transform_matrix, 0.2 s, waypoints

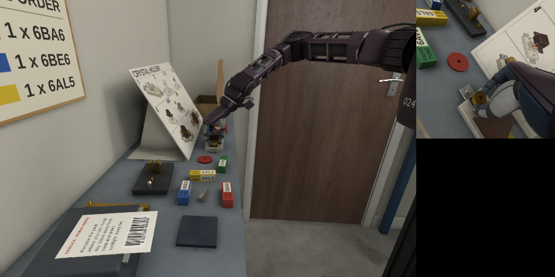R 547 -219 32, 1 0 -100, 94 35 0, 12, tips 13 21 104, 13 54 105, 5 36 62, -9 34 55, -18 33 50. Base. Camera 511 456 310, 7 -93 -37, -100 -8 0
matrix: -0.354 0.935 0.006 0.547 0.935 0.354 -0.003 -0.219 -0.005 0.005 -1.000 0.032; gripper: 0.012; thumb: 0.013 0.021 0.104; index: 0.013 0.054 0.105; middle: 0.005 0.036 0.062; ring: -0.009 0.034 0.055; little: -0.018 0.033 0.050
base: 0.000 0.000 0.000

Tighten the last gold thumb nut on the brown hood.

matrix: -0.202 0.979 -0.004 0.547 0.979 0.202 -0.001 -0.218 0.000 -0.004 -1.000 0.032; gripper: 0.000; thumb: 0.014 0.036 0.100; index: 0.014 0.042 0.101; middle: 0.005 0.036 0.061; ring: -0.009 0.034 0.053; little: -0.018 0.033 0.049
